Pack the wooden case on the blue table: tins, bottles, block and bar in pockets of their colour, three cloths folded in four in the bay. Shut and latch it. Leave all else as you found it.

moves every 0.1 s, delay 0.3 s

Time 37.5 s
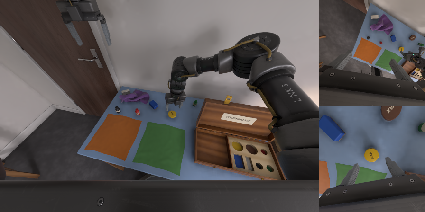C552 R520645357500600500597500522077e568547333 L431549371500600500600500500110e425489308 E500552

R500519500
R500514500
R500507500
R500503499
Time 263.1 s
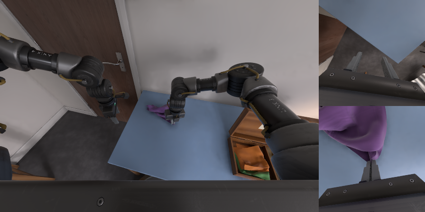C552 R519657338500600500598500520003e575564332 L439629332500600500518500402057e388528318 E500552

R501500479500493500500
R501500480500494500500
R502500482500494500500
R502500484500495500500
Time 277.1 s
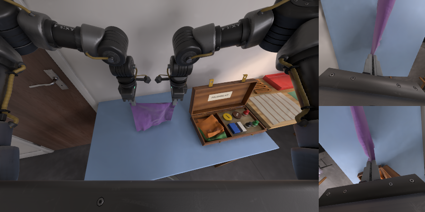C552 R516608343500600500496500600003e571517326 L464608341500600500504500400003e408517323 E500552

R497481509500493500500 L497481496499493500500e499479489
R497484507500494500500 L498484496499494500500
R498489505500495500500 L499489497500495500500
R498492504 L499492499
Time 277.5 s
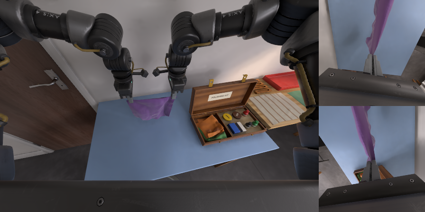C552 R515602346500600500486500599003e569513324 L462602339500600501514501401003e407512320 E500552

L499496500500498500500
hold
hold
hold
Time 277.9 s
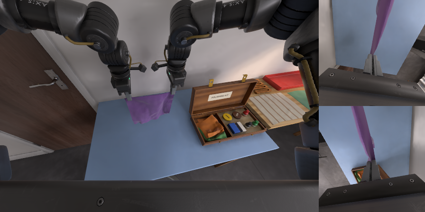C552 R514597349500600500480500598003e568510323 L462597338500600500520500402003e406507317 E500552

R500500500500499500500
hold
hold
hold
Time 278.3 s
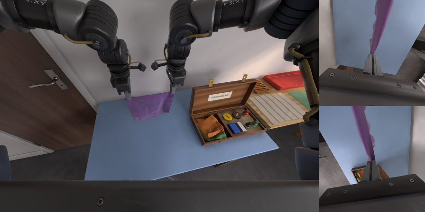C552 R513596349500600500480500598003e567510323 L461596338500600500521500402003e406507317 E500552

hold
hold
hold
hold
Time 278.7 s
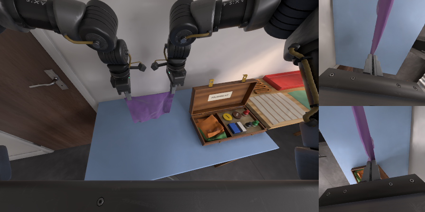C552 R513596349500600500479500598003e567510323 L461596338500600500521500402003e406507317 E500552

hold
hold
hold
hold
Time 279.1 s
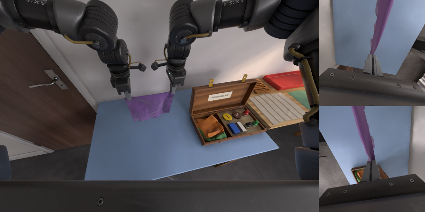C552 R513596349500600500479500598003e567510323 L461596338500600500521500402003e406507317 E500552

hold
hold
hold
hold
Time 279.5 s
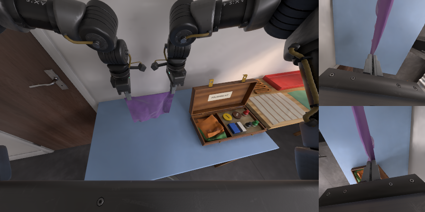C552 R513596349500600500479500598003e567510323 L461596338500600500521500402003e406507317 E500552

hold
hold
hold
hold
